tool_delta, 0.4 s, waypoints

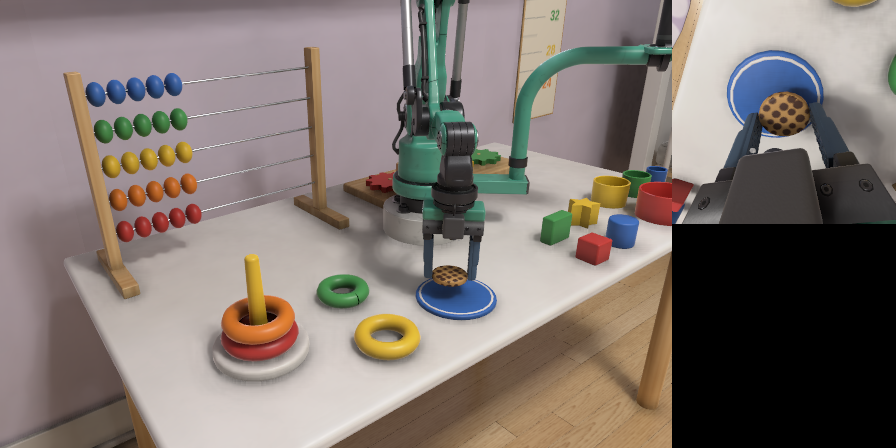R 141 352 639, 0 100 0, -98 0 17, 46. Camera 898, -2 40 92, 100 4 0

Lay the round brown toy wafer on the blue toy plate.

R498490504500500500494
